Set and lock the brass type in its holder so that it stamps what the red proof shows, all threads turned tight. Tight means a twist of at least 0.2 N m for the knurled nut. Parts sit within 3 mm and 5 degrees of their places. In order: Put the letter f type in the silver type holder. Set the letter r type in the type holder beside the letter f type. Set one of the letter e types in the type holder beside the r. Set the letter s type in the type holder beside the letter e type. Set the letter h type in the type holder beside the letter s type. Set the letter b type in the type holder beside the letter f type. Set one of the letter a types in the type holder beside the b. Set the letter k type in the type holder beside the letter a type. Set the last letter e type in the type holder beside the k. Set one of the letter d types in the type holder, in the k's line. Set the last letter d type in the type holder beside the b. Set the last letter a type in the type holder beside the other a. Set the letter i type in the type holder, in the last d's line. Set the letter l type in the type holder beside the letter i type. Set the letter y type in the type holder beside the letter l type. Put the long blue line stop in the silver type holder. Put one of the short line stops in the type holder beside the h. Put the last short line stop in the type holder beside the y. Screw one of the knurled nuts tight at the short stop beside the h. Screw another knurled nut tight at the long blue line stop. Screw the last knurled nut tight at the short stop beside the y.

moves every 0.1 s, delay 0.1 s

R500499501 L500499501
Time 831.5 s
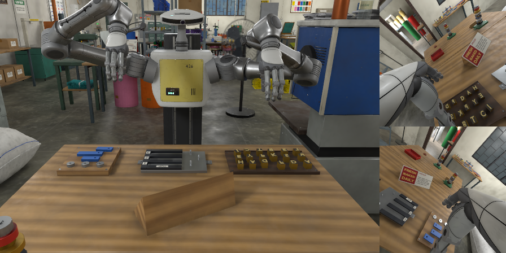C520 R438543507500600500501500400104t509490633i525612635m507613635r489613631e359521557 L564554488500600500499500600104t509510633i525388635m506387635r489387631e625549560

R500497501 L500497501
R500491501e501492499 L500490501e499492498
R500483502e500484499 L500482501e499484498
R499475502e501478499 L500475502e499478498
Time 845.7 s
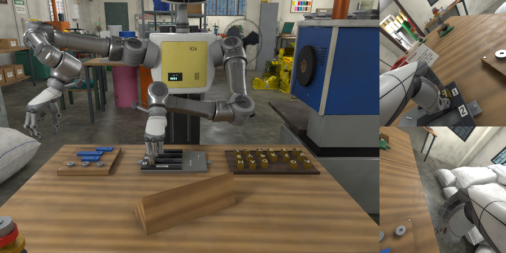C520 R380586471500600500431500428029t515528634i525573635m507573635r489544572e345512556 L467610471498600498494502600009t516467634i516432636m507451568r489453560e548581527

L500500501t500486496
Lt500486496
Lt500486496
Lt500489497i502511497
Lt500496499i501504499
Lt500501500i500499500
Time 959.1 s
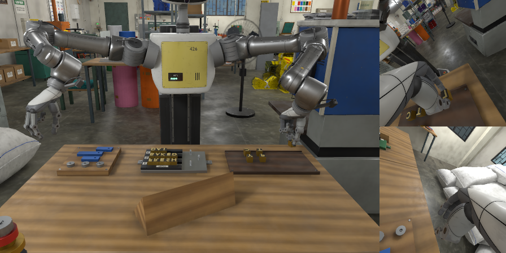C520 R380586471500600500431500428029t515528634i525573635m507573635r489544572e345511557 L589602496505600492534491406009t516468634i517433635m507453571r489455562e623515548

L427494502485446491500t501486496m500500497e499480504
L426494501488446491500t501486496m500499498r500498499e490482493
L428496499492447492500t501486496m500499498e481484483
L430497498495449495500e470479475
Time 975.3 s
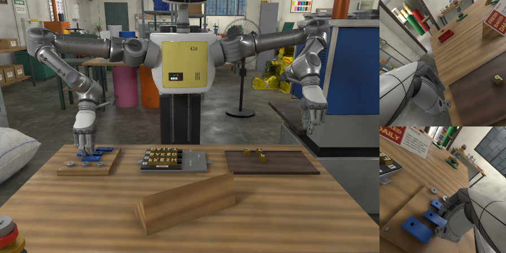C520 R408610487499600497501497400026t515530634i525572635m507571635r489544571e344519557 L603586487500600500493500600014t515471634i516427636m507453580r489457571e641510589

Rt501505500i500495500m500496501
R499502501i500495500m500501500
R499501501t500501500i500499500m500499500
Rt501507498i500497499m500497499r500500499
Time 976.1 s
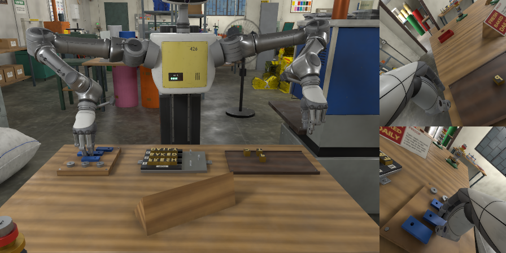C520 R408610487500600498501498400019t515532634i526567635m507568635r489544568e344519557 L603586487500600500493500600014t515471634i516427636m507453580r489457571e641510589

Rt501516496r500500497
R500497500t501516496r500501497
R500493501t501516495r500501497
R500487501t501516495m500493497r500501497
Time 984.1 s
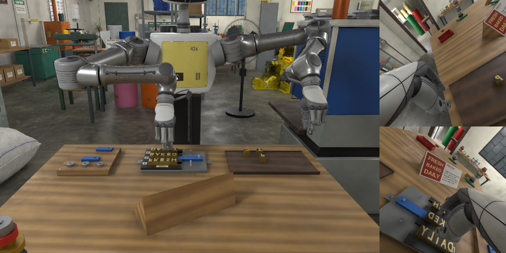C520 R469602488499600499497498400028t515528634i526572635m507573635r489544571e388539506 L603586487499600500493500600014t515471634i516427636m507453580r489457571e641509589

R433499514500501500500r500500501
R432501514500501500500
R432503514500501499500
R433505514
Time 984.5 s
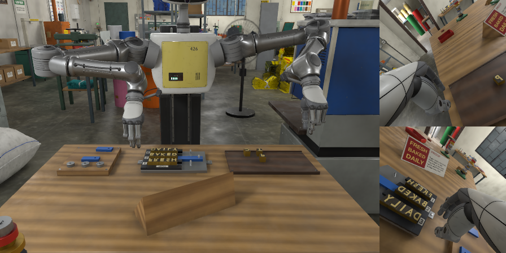C520 R444603492499600498496498400028t515528634i526572635m507573635r489544571e360530528 L604586487499600500493500600014t515471634i516427636m507453580r489457571e641510589

R435506514500501500500
R446505512500501500500
R463503508
R480502504500501500500
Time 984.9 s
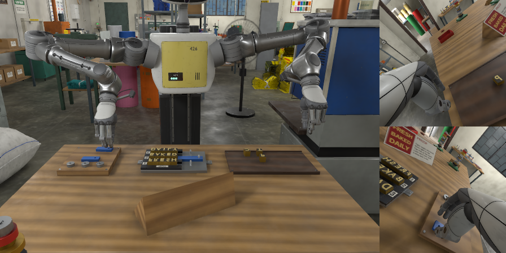C520 R421605497500600498496498400028t515528634i526572635m507573635r489544571e347519550 L603586487500600500493500600014t515471634i516427636m507453580r489457571e641510589

R492501501
hold
hold
hold
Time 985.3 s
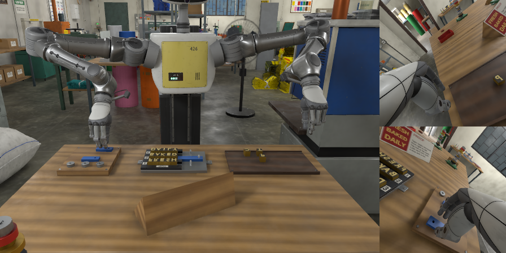C520 R419605497500600498495498400028t515528634i526572635m507573635r489544571e346518552 L603586487500600500493500600014t515471634i516427636m507453580r489457571e641510589

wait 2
R501499501
hold
R501499501
hold
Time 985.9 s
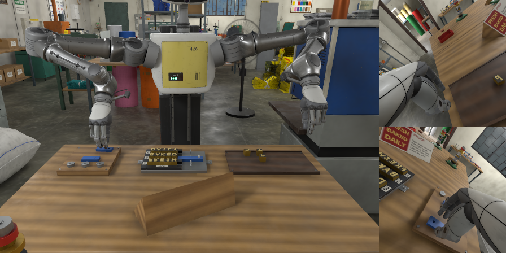C520 R420605497500600498495498400028t515528634i526572635m507573635r489544571e346518552 L603586487500600500493500600014t515471634i516427636m507453580r489457571e641510589

hold
R500505501
R500510501
R500511501500499500500
R500509501
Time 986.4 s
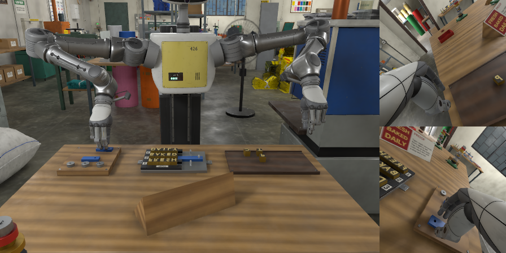C520 R420608497500600498495498400028t515528634i526572635m507573635r489544571e346520550 L603586487500600500493500600014t515471634i516427636m507453580r489457571e641510589

R499507501
R499505501
hold
hold
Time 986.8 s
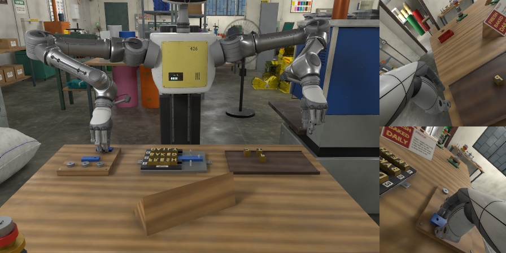C520 R420610497500600498496498400027t515529634i526572635m507573635r489544571e346521550 L604586487500600499493500600014t515471634i516427636m507453580r489457571e641510589

hold
Rt500502500i500496500m500496500
Rt501504500i500495500m500495500
R499502500i499495500m500495500
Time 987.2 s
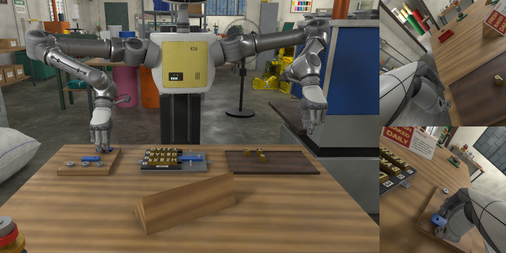C520 R420610497500600499496499400025t515529634i526570636m507571635r489544571e346521550 L604586487500600500493500600014t515471634i516427636m507453580r489457571e641510589

R499501500i499494500m500495500
Rt500499500i500497500m500494500
Rt500504499m500499499
Rt501511498i499497499m500498498r500500498
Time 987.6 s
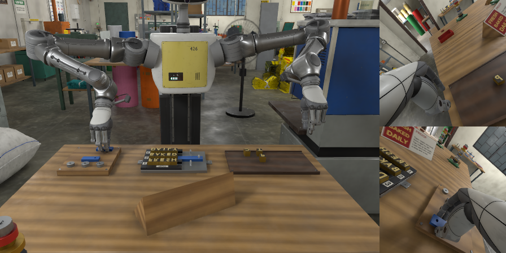C520 R420610497500600499496499400022t515528634i526566636m507566636r489544571e346521550 L604586487500600500493500600014t515471634i516427636m507453580r489457571e641510589

Rt502518496i499494498m499495497r500500497
Rt502518495i499494497m499494497r500500497
Rt502517495i499492497m500492497r500500497
R499498500t501517495r500500497
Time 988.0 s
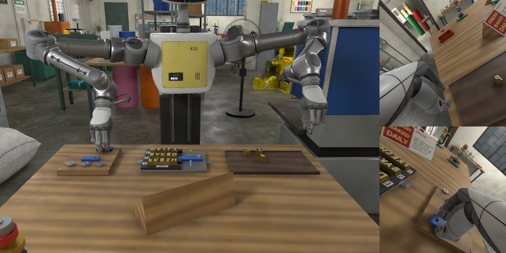C520 R420610497500600499496499400019t515531634i526566635m506567635r489544568e346521550 L603586487500600500493500600014t515471634i516427636m507453580r489457571e641510589

R499494500t501517496r500500497
R500487500t501517496m499492497r500501497
R500481501t501516496r500501497
R502479501t501516496r500501497
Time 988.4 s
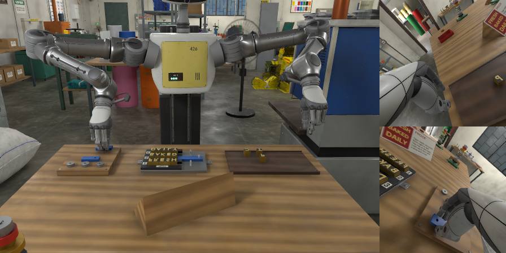C520 R420607497500600498496498400019t515531634i526566635m507567635r489545564e346518552 L603586487500600500493500600014t515471634i516427636m507453580r489457571e641510589

R505481500t501516495r500501497
R511487497t501517495
R519494493t501517495r500501498
R537498487500499500500t501516495r500501499e520523457
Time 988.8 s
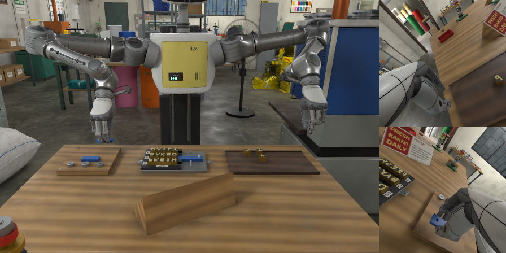C520 R423600496500600498496498400019t515531634i526566635m507567635r489546561e348519548 L603586487500600500493500600014t515471634i516427636m507453580r489457571e641510589

R555499481t501516495e534530438
R565500479500498500500t501516495
R566500479t501516496
R566501479500498500500t501516496
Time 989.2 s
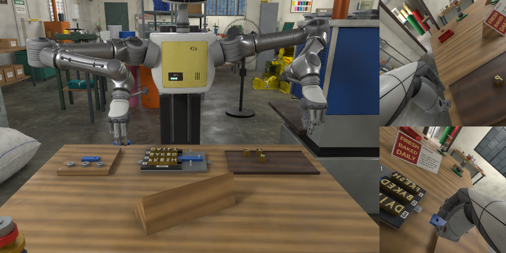C520 R449601487500600499498499400019t515531634i526566635m507567635r489547560e365531523 L603586487500600500493500600014t515471634i516427636m507453580r489457571e641509589

R565502479t501516496
R565504480499498499500t501517495
R564505479t501517495
R562506479499498500500t501517495
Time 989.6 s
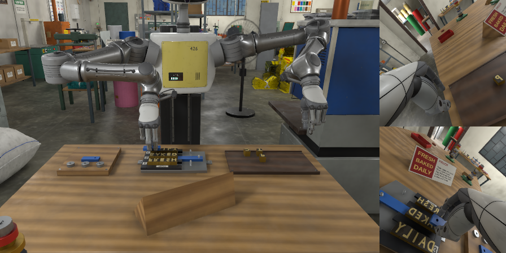C520 R478603478500600499500499400019t515531634i526566635m507567635r489547560e390541505 L604586487500600500493500600014t515471634i516427636m507453580r489457571e641509589

R558506481t501517495
R543505486t501516495
R526503491t501516495
R510500496t501516495
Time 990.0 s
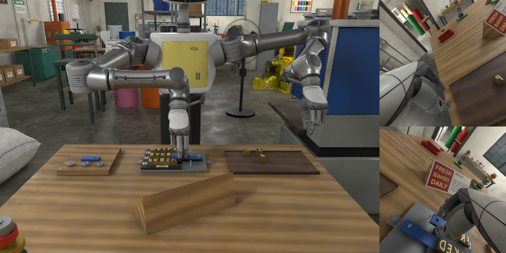C520 R497605472499600499501499400019t515531634i526566635m507567635r489547560e410544498 L604586487499600500493500600014t515471634i516427636m507453580r489457571e641509589

Rt501516495
Rt501516496
R499499501500499499500t501516496
Rt501516496
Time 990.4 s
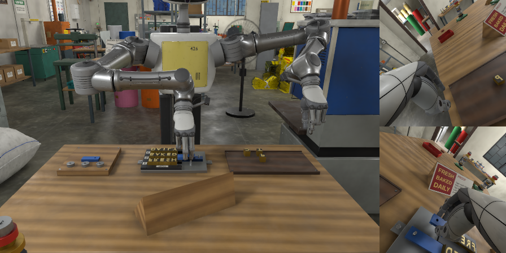C520 R498605471500600498501498400019t515531634i526566635m507567635r489547560e410544498 L604586487500600500493500600014t515471634i516427636m507453580r489457571e641509589

Rt501517495
Rt501517495
Rt501517495
R498499500t501517495
R497499500t501517495
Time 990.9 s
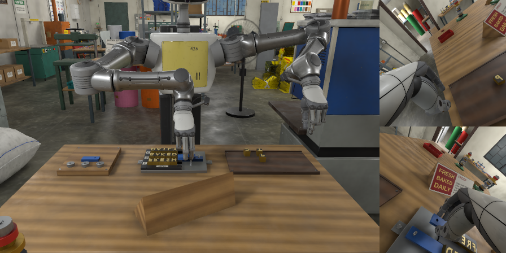C520 R498605471500600499502499400019t515531634i526566635m507567635r489547560e410544498 L604586487499600500493500600014t515471634i516427636m507453580r489457571e641509589

Rt501517495
Rt501517495
Rt501517495
Rt501517495
R500500501500501501500t501517495
R500502500499503504500t501517495
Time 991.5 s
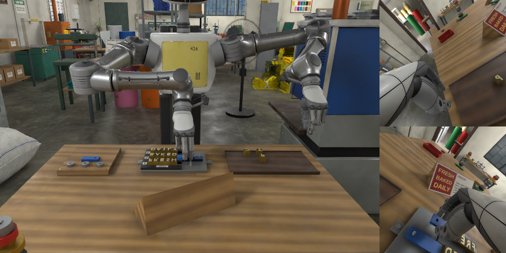C520 R498605471500600499502499400019t515531634i526566635m507567635r489547560e410544498 L604586487500600500493500600014t515471634i516427636m507453580r489457571e641509589

R500502500499503504500t501517495
Rt501517495
Rt501517495
Rt501517495
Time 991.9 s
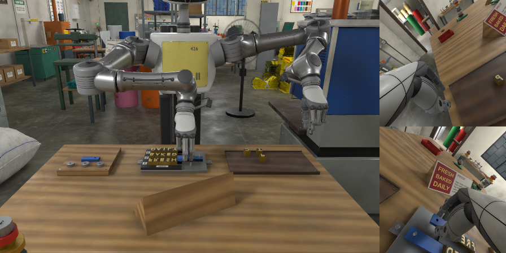C520 R498606471496600498499498400019t515531634i526566635m507567635r489547560e413544497 L604586487499600500493500600014t515471634i516427636m507453580r489457571e641509589

R499499501t500517495
Rt500517495
R499499500502500500500t500517495
R499500500t500517495
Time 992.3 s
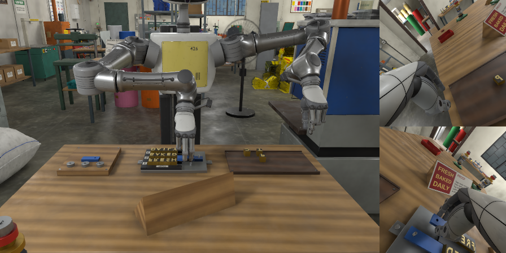C520 R498606471496600499499499400019t515531634i526566635m507567635r489547560e413544497 L604586487499600500493500600014t515471634i516427636m507453580r489457571e641509589

R499501500t500517495
Rt500517495
R499500500t500517495
R499500501t500517495
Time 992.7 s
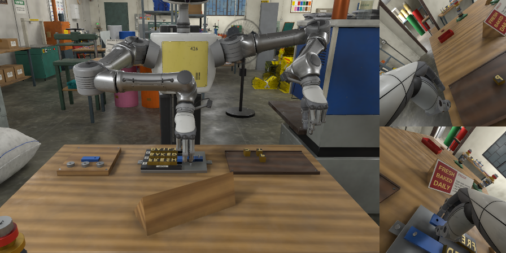C520 R498607471496600500499500400019t515531634i526566635m507567635r489547560e413544497 L604586487500600500493500600014t515471634i516427636m507453580r489457571e641509589

R499500502t500517495
R499502502t500517495
R499504501t500517495
R499506501t500517495
